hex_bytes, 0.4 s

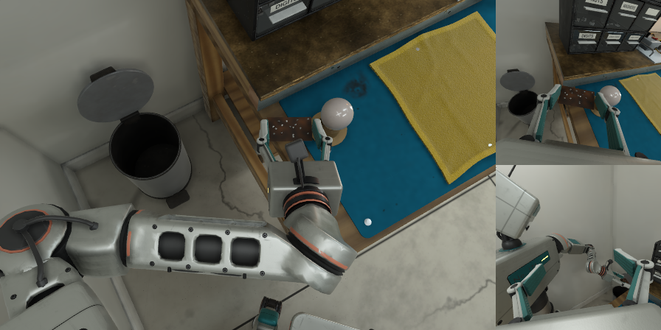R 424 222 -22, -100 8 -5, -6 -7 100, 144. L 93 618 243, -1 56 83, 100 -1 2, 79. Camera 1602, 3 96 28, 100 -3 0

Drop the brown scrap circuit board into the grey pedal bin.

800800800800800800002997435A8C9A87F2707857
